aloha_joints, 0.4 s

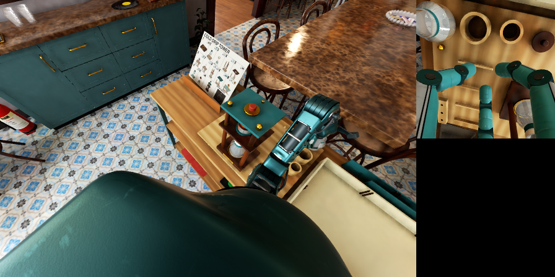R joints 3 36 106 -21 -97 -163, 586 -78 209, 12 -8 -99, -85 51 -14, 31, tips 0 -24 153, 20 12 153, -20 12 153. Torso joints 641. Base. Head 38 59. Camera 84 42 741, 41 32 -85, 62 -79 0
[0.055, 0.636, 1.848, -0.365, -1.696, -2.853, 0.21, 0.000, -0.024, 0.153, 0.020, 0.012, 0.153, -0.020, 0.012, 0.153, 0.641, 0.000, 0.000, 0.000, 0.665, 1.024]

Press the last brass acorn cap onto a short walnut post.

[0.055, 0.642, 1.850, -0.365, -1.702, -2.856, 0.21, 0.000, -0.024, 0.153, 0.021, 0.012, 0.153, -0.020, 0.012, 0.153, 0.599, 0.000, 0.000, 0.000, 0.664, 1.024]
